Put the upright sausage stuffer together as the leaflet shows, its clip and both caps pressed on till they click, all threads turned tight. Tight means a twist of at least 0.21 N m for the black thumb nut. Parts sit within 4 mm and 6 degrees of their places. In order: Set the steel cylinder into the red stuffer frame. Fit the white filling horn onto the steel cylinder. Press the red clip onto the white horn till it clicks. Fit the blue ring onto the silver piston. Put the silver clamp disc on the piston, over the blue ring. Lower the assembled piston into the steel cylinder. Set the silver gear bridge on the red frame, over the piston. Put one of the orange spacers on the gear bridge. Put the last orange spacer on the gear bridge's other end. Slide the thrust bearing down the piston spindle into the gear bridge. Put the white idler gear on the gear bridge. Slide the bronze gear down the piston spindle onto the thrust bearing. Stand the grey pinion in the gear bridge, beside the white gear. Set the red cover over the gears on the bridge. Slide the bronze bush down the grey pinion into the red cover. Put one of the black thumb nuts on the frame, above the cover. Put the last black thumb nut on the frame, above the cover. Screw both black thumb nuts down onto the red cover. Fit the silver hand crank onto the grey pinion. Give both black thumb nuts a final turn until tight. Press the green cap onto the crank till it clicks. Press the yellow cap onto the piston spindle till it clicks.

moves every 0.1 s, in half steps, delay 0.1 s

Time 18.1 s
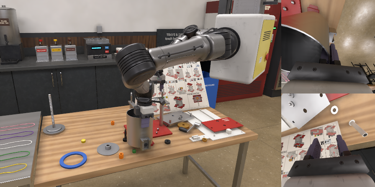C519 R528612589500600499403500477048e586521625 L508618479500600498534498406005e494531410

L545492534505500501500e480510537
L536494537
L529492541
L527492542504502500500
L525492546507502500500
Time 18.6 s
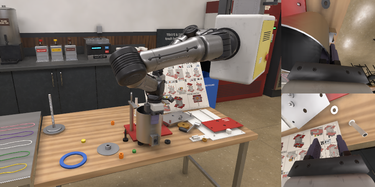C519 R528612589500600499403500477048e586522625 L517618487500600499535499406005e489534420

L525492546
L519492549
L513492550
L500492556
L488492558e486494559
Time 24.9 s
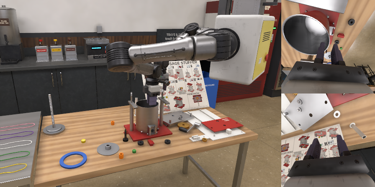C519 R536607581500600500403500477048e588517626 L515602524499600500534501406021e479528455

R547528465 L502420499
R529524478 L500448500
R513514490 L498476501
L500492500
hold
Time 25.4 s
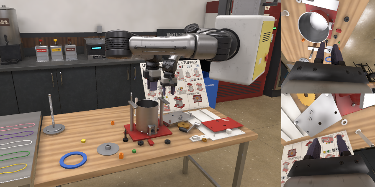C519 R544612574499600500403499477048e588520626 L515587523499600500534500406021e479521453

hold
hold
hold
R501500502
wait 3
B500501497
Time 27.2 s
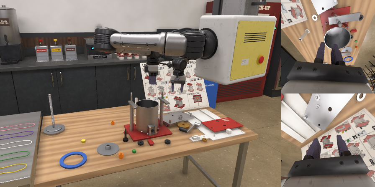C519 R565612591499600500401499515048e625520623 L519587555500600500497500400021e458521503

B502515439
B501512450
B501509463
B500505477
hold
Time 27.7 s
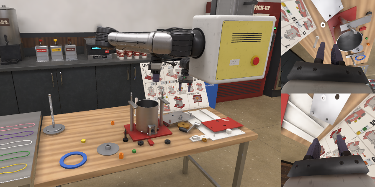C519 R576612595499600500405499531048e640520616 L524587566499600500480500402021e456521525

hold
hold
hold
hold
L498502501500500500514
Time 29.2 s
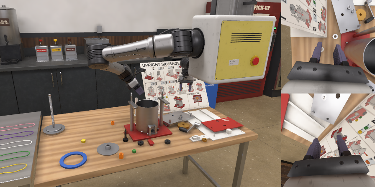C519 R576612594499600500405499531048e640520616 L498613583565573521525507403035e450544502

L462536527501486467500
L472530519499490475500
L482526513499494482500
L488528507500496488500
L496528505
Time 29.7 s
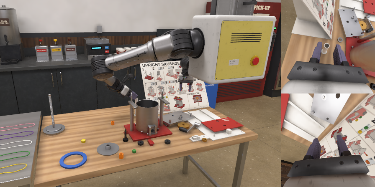C519 R576612594499600500405499531048e640520616 L491621588577558527533500406035e453553504

L501530502
L501530502e508510514
L500530500
L500532500
L502538499
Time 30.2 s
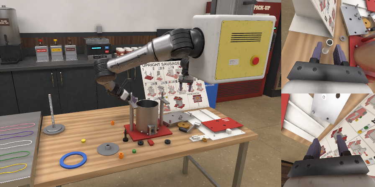C519 R576612594499600500405499531048e640519616 L491629588577557528534500406035e456557506

L502532499
L500522500
L500512500
hold
hold
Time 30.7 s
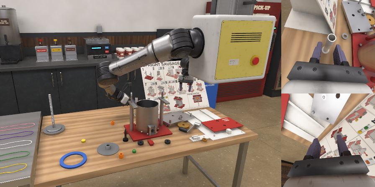C519 R576612594499600500405499531048e640520616 L491635588577557528534500406035e458562508

hold
L504506502
L508516505
L516528507
L521538508e522534513
L520538507e522536510
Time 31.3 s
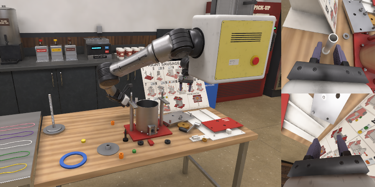C519 R576612594499600500405499531048e640520616 L493639589577557528534500406035e461566510

L516530504498500501491
L509520504
L505512504500500500500
hold
hold
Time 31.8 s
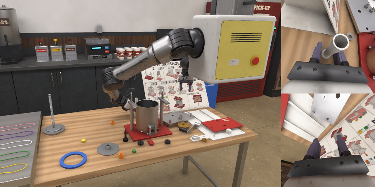C519 R576612594499600500405499531048e640520616 L496645590577558527533500406035e464570512

hold
L500500500500500500482
hold
hold
hold
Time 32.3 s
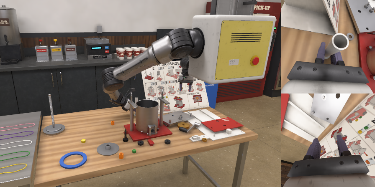C519 R576612594499600500405499531048e640520616 L496645590577557527534500406019e464570512

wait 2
L500496500
L499488498
L494470497
L483454494
L457442486
L433436477
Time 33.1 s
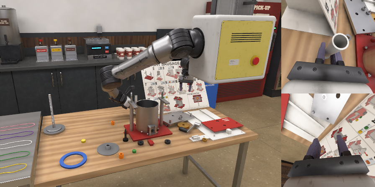C519 R576612594499600500405499531048e640520616 L495640590577558527534500406018e461567510

L417434470
L412434468e470452464
L409434468e474452467
L409434468
L412438468
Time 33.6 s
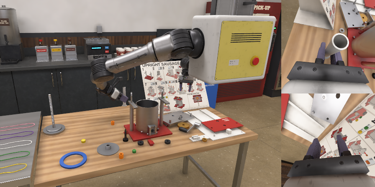C519 R576612594499600500405499531048e640520616 L474623582577558528534500406018e453555500

L417444470
L438456478
L461472486
L483488494
hold
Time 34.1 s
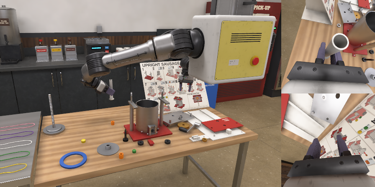C519 R576612594499600500405499531048e640520616 L456609575577557527534500406018e450548495

L500500500
hold
B500499501
B500491509
B501477524
B501462541
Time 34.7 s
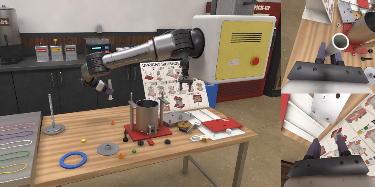C519 R575612595499600500404499529048e640520619 L455609573577558529535500406018e454548492

B499450554
B496444560
B494444560
B493450553
B494462541
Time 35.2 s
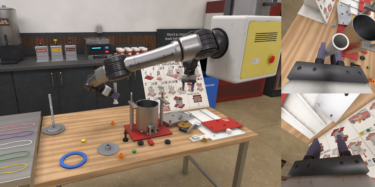C519 R582612597500600500401500512048e640520630 L467609554570557542551500414018e477548475

B495478525
hold
hold
hold
hold
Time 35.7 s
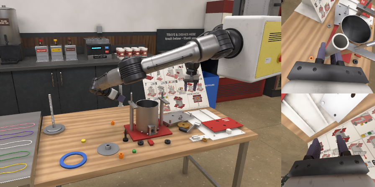C519 R584612597499600500400499504048e640520635 L473609545567557547558500419018e491548467

hold
hold
hold
hold
hold
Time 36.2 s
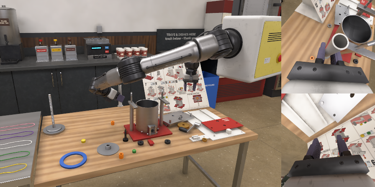C519 R584612597499600500400499504048e640520635 L473609545567557547558500419018e490548467

hold
Le502508499
Le508520493
Le509526492
Le510528494
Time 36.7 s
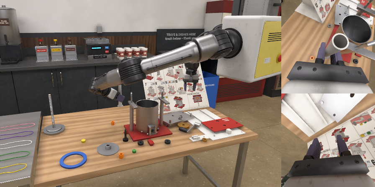C519 R584612597499600500400499504048e640520635 L473609545567557547558500419018e491551466

Le511528496
Le511530496
Le512530497
Le513532499
Le514532501
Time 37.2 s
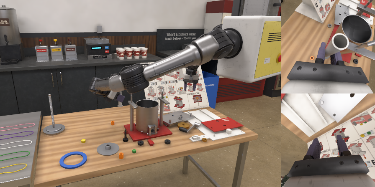C519 R584612597499600500400499504048e640520635 L473609545567557547558500419018e494558465

Le514534501
Le515534503
Le515530505
hold
hold
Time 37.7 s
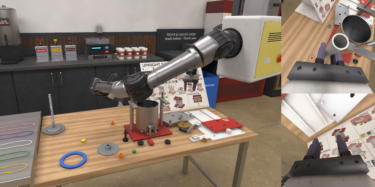C519 R584612597499600500400499504048e640520635 L473609545567557547558500419018e498566466

hold
hold
hold
Le505510501
Le510522506
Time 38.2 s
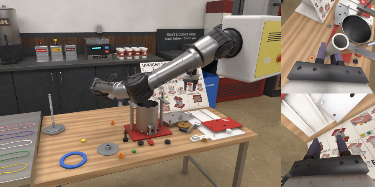C519 R584612597499600500400499504048e640520635 L473609545567557547558500419018e498566466

Le514528508
Le514528508
Le515528510
L496500493503502505500
L486500480510506513500
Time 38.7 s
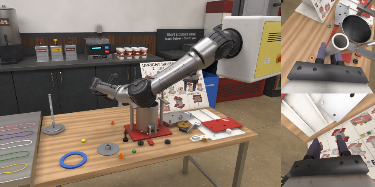C519 R584612597499600500400499504048e640520635 L473609545567557547558500419018e501573468

L477504458518512527500
L476510435528520544500
L490518420535526556500e525500409
L509524416537530562500e539500393
L524528419533534564500e544490386
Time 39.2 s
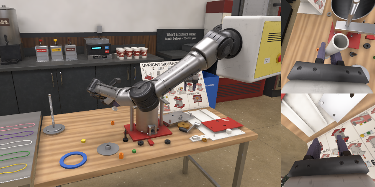C519 R584612597499600500400499504048e640520635 L469612531552568552537537415018e504572455

L528526421529536564500e547482391
L533528422524536565500e562498401
L548532423521538567500e584516406
L566538431516540567500e599522412
L585542443513542569500e605516417
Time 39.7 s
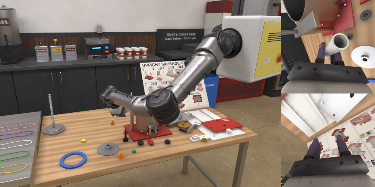C519 R584612597499600500400499504048e640520635 L479619510525579556478561424018e520572427

L595542465509542567500
L603542490504542565500
L602540507500540563500
L598536512498538559500
L588532511496534553500
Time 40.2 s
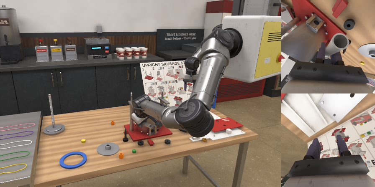C519 R584612597499600500400499504048e640520635 L507631506495583555419529449018e548576410

L576528511494530545500
L561522508494524536500
L541514506495516524500
L523508503496510514500
hold
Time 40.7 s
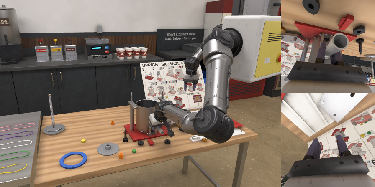C519 R584612597499600500400499504048e640520635 L521636508481582554406501466018e561581409

hold
hold
hold
L500506500
L500510500
L501514502501498502500
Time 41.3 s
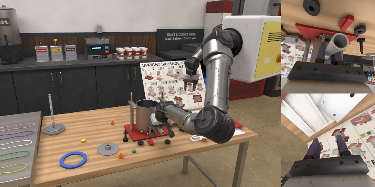C519 R584612597499600500400499504048e640520635 L521637508481582554406501466018e561581409

L501516502
L500514504
L499508505
L498504504
L498508501
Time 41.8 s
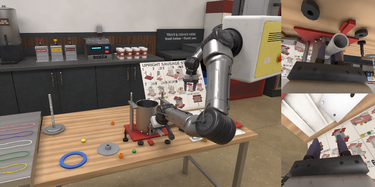C519 R584612597499600500400499504048e640520635 L521640509480582554406500465018e562583411

L500512500
L500516500
L502520499
L501522497
L501524497
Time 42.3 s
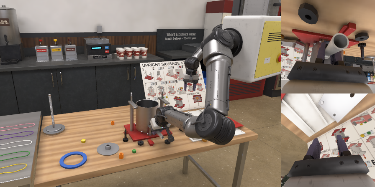C519 R584612597499600500400499504048e640520635 L521643509480582554406500465018e562584412

L501524497
L502522499
L502522499
L501516497
L499510498e508506505
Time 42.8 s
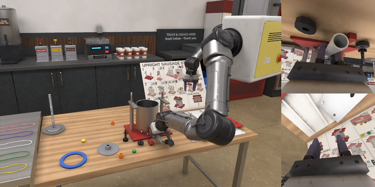C519 R584612597499600500400499504048e640520635 L521650509480581555406500465018e563586413

Le506506503
hold
hold
hold
L501502497497500499516
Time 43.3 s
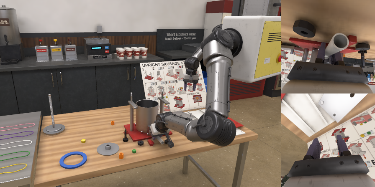C519 R584612597499600500400499504048e640520635 L521650509480581555406500465018e564587413

hold
hold
hold
hold
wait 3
L498500501
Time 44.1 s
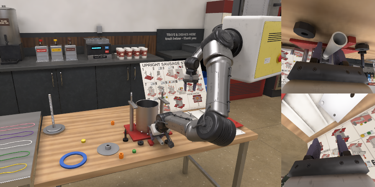C519 R584612597499600500400499504048e640520635 L521650508480582554406500465034e564587413

hold
hold
hold
L502490499
L502480496
L504470491501500502500
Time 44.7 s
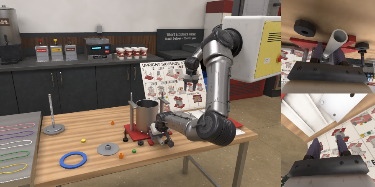C519 R584612597499600500400499504048e640520635 L521649508480582554406500465034e564587413

L504464486
L504462486501498497500
L503466485502496492500
L497474476502490483500
L497482467501484474525
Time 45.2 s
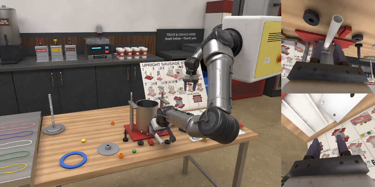C519 R584612597499600500400499504048e640520635 L522640505482582554407504463034e564581409

L495486459501480462500
L492486451499476454500
L489486442495470447500
L489486437492466442500
L489488442487462438500e481472491
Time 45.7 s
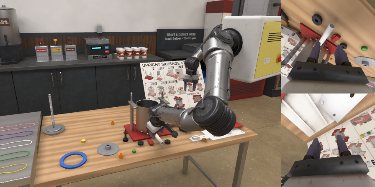C519 R584612597499600500400499504048e640520635 L520636492503586551426536443048e557569402

L488490452483462436500e493502504
L489496469479462436500e478510513
L488502484473462439500
L485506502470464441500
L484512516465464441500
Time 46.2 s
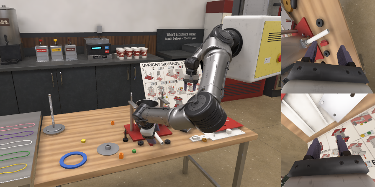C519 R584612597499600500400499504048e640520635 L517635482536584542478551417059e550567403

L485520534460466444500
L485524549457468446500
L484524556457470451500
L483524554457474455500
L488518539467482468500
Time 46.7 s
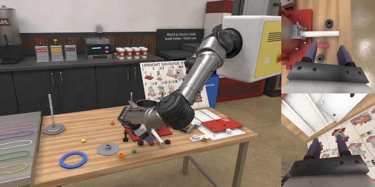C519 R584612597499600500400499504048e640520635 L513640493564571528523517404059e530573419

L494510525477488481500
L499506510
L499502503496498498500
L500500500500500500500
hold
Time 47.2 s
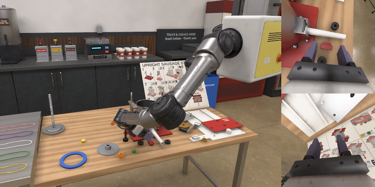C519 R584612597499600500400499504048e640520635 L511642498571566523531499405059e524578428

L500502500
L503508501501500497500
L506514503500502493500
L511524507500502488500
L514530508499502487500
L515532505501502490500
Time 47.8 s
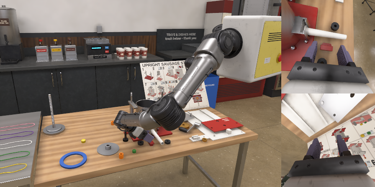C519 R584612597499600500400499504048e640520635 L513646499575562523530498405059e525582433

L511526503501502495491
L508516502499500498500
L504508502
L503504501
hold
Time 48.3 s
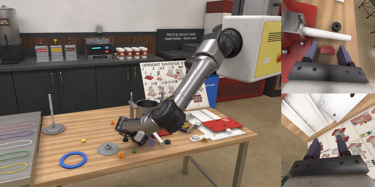C519 R584612597499600500400499504048e640520635 L515651500578559522530497405050e526585435

L500500500500500500481
hold
hold
hold
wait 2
L500496500
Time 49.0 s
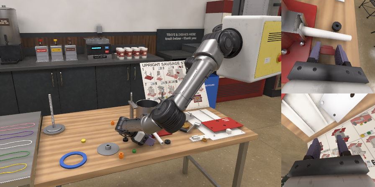C519 R584612597499600500400499504048e640520635 L515651500578559522530497405043e526585435

L500490500
L499482498
L499478498
L500474500
L500470500
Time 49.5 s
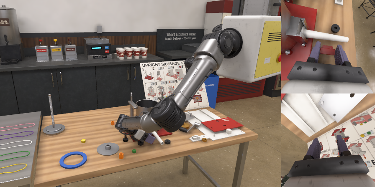C519 R584612597499600500400499504048e640520635 L515647499578559522530497405043e526583433

L503466498503500501500
L505464497508502505500
L512462493516506511500
L519460489526508520500
L525458488534512531500
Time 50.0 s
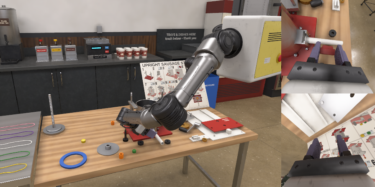C519 R584612597499600500400499504048e640520635 L517638499574562525527506404043e525578427

L527458491542518540500e542470438
L524464502546522547500
L522470510548524553500
L518474515543528558500
L515478517540530560500
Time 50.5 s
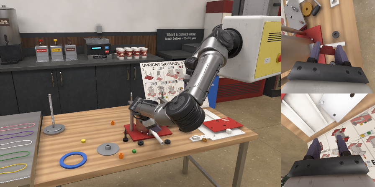C519 R584612597499600500400499504048e640520635 L524628499548577542492551415043e539570410

L507486524537530562500
L500498532531532565500
L492512542527532565500
L483522547523532567500
L480524542518530566500
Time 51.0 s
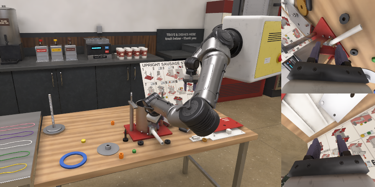C519 R584612597499600500400499504048e640520635 L523628507518582554443553437043e547573408

L483522531511528563500
L485518523506526557500
L486514520504522551500
L488512519503518545500
L490512515500516539500
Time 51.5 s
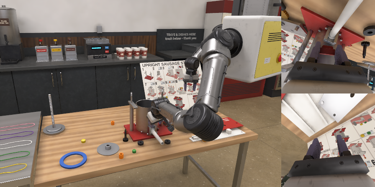C519 R584612597499600500400499504048e640520635 L519633514488579560411518459043e552579411

L493508511498512529500
L497504506498506517500
L498502504500502507500
hold
hold
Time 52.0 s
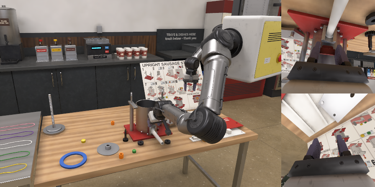C519 R584612597499600500400499504048e640520635 L518634516478576561406500466043e555583413

hold
L501502497500500496500
L502504496499498491500
L503506498498498485500
L506506499499498482500
L505508497500498481500
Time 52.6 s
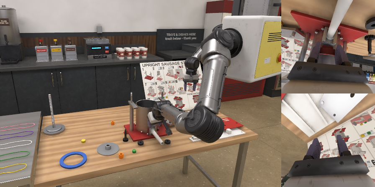C519 R584612597499600500400499504048e640520635 L518635516484578560407507465043e553582413

L505510497499496482500
L503510498498498489500
L500508504
L499504505
L497502506
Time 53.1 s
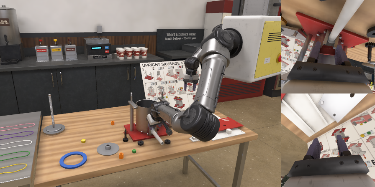C519 R584612597499600500400499504048e640520635 L519637516490580559408516463043e549581414

L496500505
L495500503499500503500
L492500502497500511500
L492502502494500517500
L496502500493500520500
